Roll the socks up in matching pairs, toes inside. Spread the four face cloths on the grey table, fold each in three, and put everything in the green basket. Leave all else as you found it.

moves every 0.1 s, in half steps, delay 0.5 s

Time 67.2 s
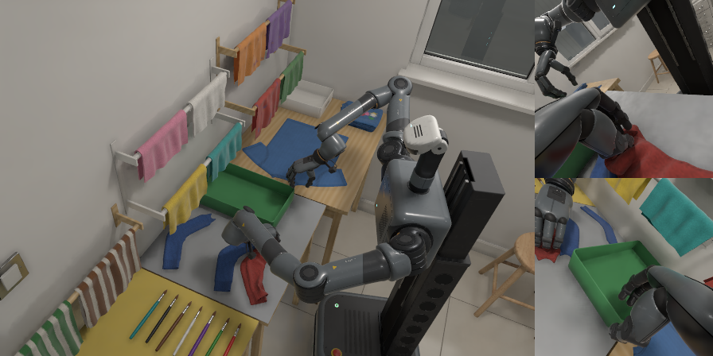C544 R550808560500600500400500507039t517519623i526575624m506575624r485575621e639728612 L521833501517598513421522442013t517468624i525439625m506438625r486439621e544768419

L507494508485486518500t500502500i500499500m500498500r500498500
L511496515482486517500t500507500i501493500m500493500r499493500e497462502
L513498518484488516500t500511500i501489500m500489500r499490500
L510498513492492509500r499490500
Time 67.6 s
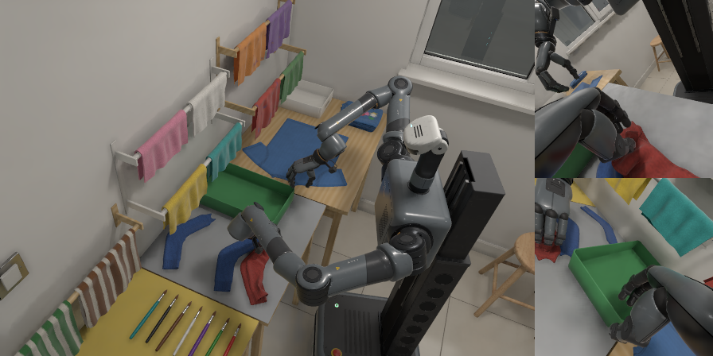C544 R550808560500600500400500507039t517519623i526575624m506575624r485575621e639728612 L521830501509599508425512435021t517472624i525434625m506434625r486434621e545762414

L503500505498498504500m500493500
L499500498
Li500499500
hold
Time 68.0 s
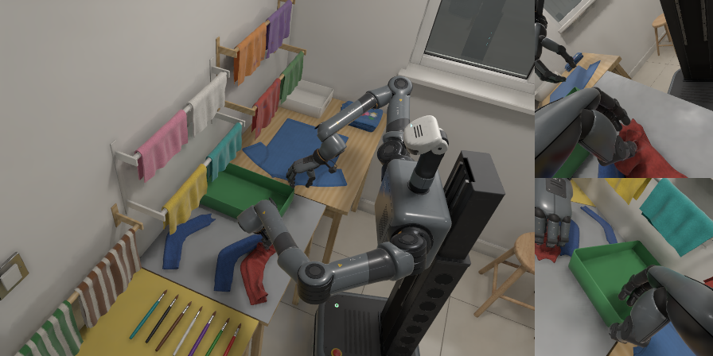C544 R550808560500600500400500507039t517519623i526575624m506575624r485575621e639728612 L522829503495600495433493426036t517479624i526427625m506427625r485426621e544755415

hold
L501508497498504501500t500499500i500501500m500501500r500501500
L500516493498508501500i500501500m500501500
L500518493498510501500t500495500i500502500
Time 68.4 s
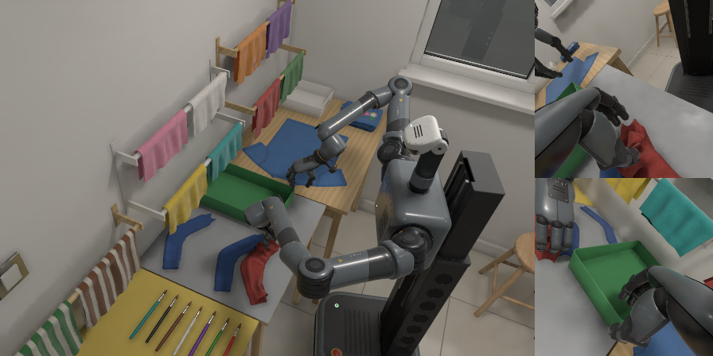C544 R550808560500600500400500507039t517519623i526575624m506575624r485575621e639728612 L522829503493600493434491426049t517486624i527421625m506420625r484420621e544754415

L499518494497510502500t500499500m500501500r500501500
L498518497498506501500
L500516500
L500516500
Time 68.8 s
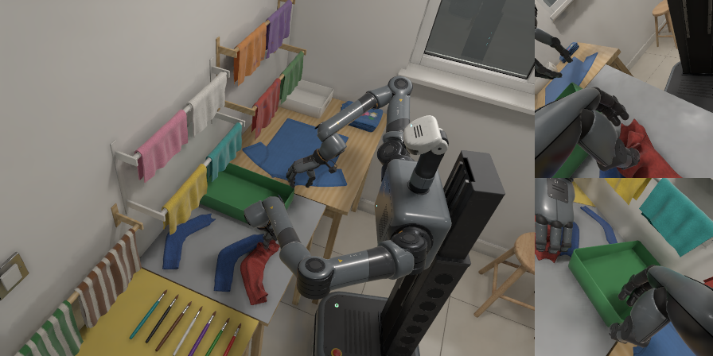C544 R550808560500600500400500507039t517519623i526575624m506575624r485575621e639728612 L523830503493599493432490427049t517486624i527421625m506420625r484420621e544755415

L500516500502500499500
L500512500
L500506500502500499500
L499504498
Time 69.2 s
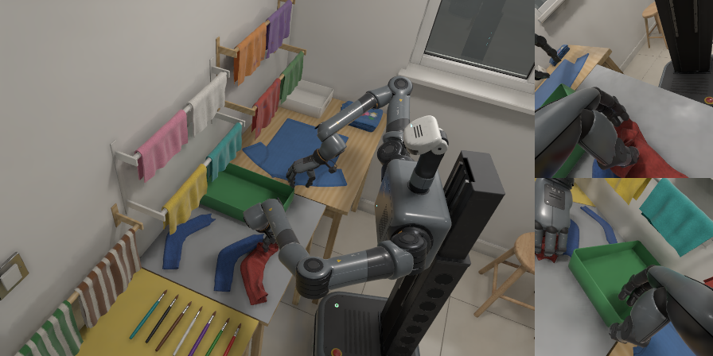C544 R550808560500600500400500507039t517519623i526575624m506575624r485575621e639728612 L522834502492599492428489431046t517484624i526422625m506421625r485421621e543757416

L499504498t500498500i500503500m500502500r500503500
L499504498497500502500t500496500i500502500m500501500r501506500
L499504498496500505500t501489499i500506500m500503500
L499504498494500506500t500496500i500504500m500504500
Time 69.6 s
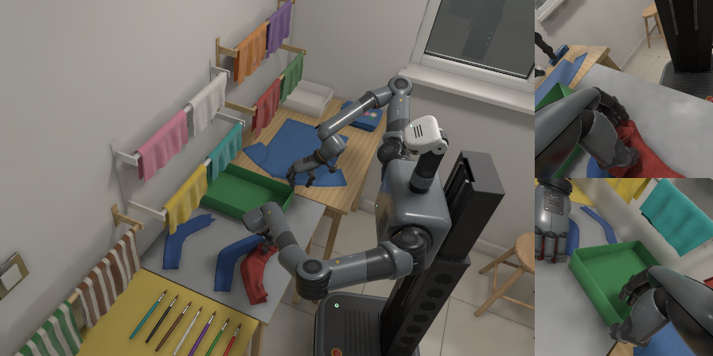C544 R550808560500600500400500507039t517519623i526575624m506575624r485575621e639728612 L522837502492599493428490431046t517485624i526422625m506422624r485421621e544759417

L498504497494498506500t501492499i500505499m500503500r500504500
L497504495496498505500t501481495i499511498m500507499r500505500
L495504496496500505500t503469490i499518496m500509498
L495504496494500506500t503472490i499517496m500509498r500504500
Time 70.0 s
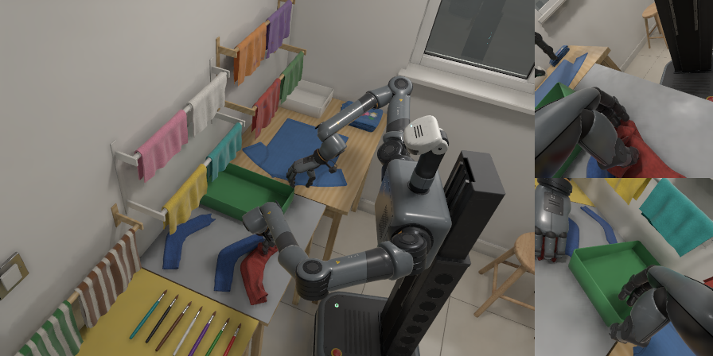C544 R550808560500600500400500507039t517519623i526575624m506575624r485575621e639728612 L522837502491599492428488432040t517481624i526425625m506424624r485426621e543759417

L495502496494500506500i499513496m500508498r500505500
L497500495496500505500t502487495i499512496m500507499r501506500e498486501
L497500495496498505500t502487495i499513496m500507499r500505500
L495500496496498505500t502486494i499514496m500507499r500504500
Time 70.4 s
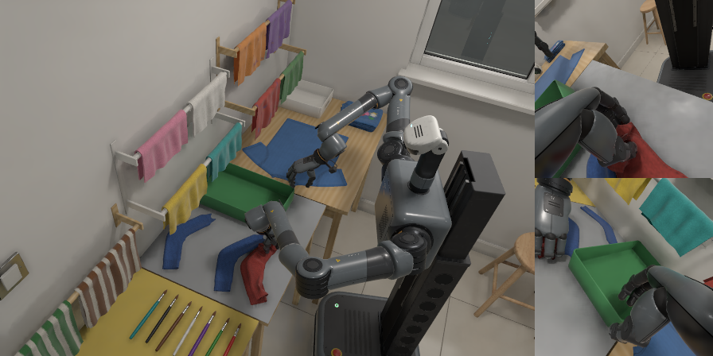C544 R550808560500600500400500507039t517519623i526575624m506575624r485575621e639728612 L522837501488599490429484431020t518468621i525433623m506430623r485431621e543758417

L496502498496500505500t502485493i499515495m500507498r500504500
L499502498496500505500t502484492i499516494m500508498r500504500
L499502498495500503500t502483492m500508498
L499504498495500503500t502482492i499516494r500502500
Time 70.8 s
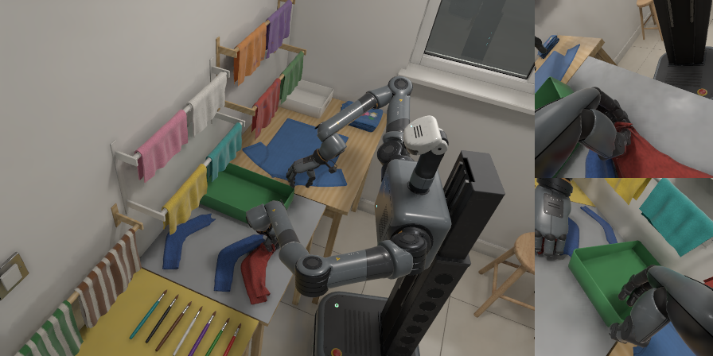C544 R550808560500600500400500507039t517519623i526575624m506575624r485575621e639729612 L521837500484598485430478432001t518455618i525439623m506437622r486437621e543755418

L499504498496500505500m500508497r500502500
Lt503481491i499516494
Li499517494m500509497r500502500
hold
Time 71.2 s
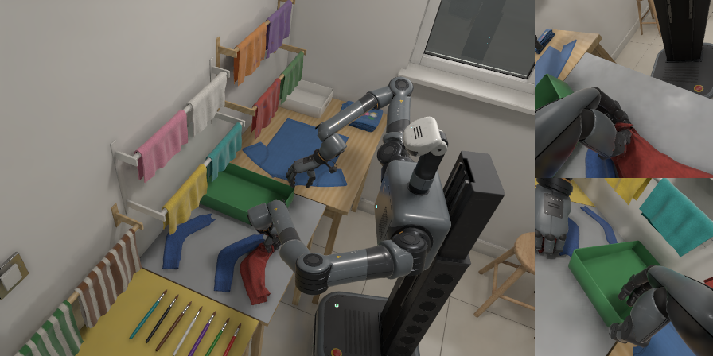C544 R550808560500600500400500507039t517519623i526575624m506575624r485575621e639729612 L520837500481597482431474433000t518456619i525440623m506439623r486441621e543754418

Lt503480491
Lt503479490i499518493r500501500
Lm500509497r500502500
L498504497
